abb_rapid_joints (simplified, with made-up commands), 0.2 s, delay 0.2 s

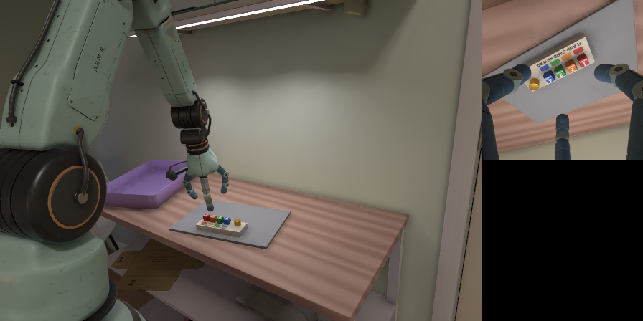R joints -18 20 121 -8 19 -19, 420 139 122, 20 6 -98, 71 68 18, 80, tips 0 -48 147, 41 24 146, -42 24 147. Torso joints 269. Base. Camera -174 -452 476, 75 59 -29, 60 -80 -7
MoveAbsJ [-17.7,20.1,121.5,-8.0,18.9,-19.0], v10, fine, tool0;
g_MoveTo 79.6;
Set_thumb [0.0,-47.6,146.6];
Set_index [41.3,24.0,146.4];
Set_middle [-41.5,23.9,147.0];
Set_torso [268.7];
Set_base [0.0,0.0,0.0];

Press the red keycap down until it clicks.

MoveAbsJ [-13.0,11.7,132.6,3.0,7.2,-33.9], v300, fine, tool0;
g_MoveTo 80.4;
Set_thumb [0.0,-48.5,146.9];
Set_index [41.9,24.2,147.0];
Set_middle [-42.0,24.0,147.0];
